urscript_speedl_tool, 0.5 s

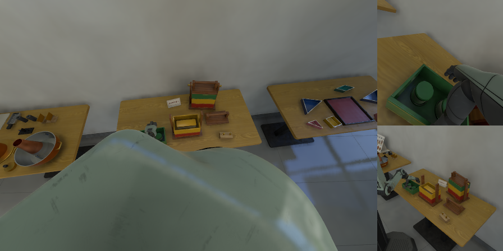R -285 919 381, 0 100 -1, -17 1 98, 115, tips 19 -36 133, 27 149 133, 5 149 133, -16 148 131. Head 43 63. Camera 1728, 0 89 46, 100 0 0

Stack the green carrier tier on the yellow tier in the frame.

speedl(in_tool([-0.001, 0.000, 0.005, 0.00, 0.00, 0.00]), a=5)
rq_move(0)
set_thumb([0.000, 0.007, 0.002])
set_index([0.000, -0.018, 0.013])
set_middle([0.000, -0.017, 0.012])
set_ring([0.000, -0.016, 0.012])
set_head([0.00, 0.00])
